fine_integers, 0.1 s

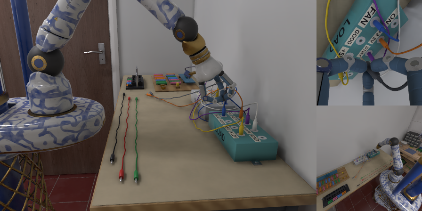R 635 -106 985, 53 0 -84, 84 14 53, 9, tips 0 -12 131, 11 5 132, -12 5 132. Base. Camera 361 -862 1215, 8 95 -31, 100 -8 0
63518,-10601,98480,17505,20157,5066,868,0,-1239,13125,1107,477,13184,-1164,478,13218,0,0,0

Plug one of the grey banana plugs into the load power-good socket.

65914,-10587,96005,18157,18825,5953,0,0,-939,12925,307,177,12684,-264,177,12718,2,-1,2
